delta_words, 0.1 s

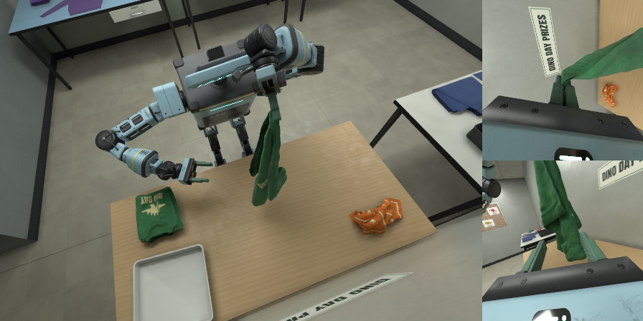R -207 852 425, 97 -18 -16, -16 1 -99, 65. L 64 482 406, 18 50 -85, 20 82 53, 3. Base. Camera 1131, -6 87 49, 100 7 0

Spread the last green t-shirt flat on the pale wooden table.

R tipaway 0 L right 0 tipaway 0 close 3 B500500500
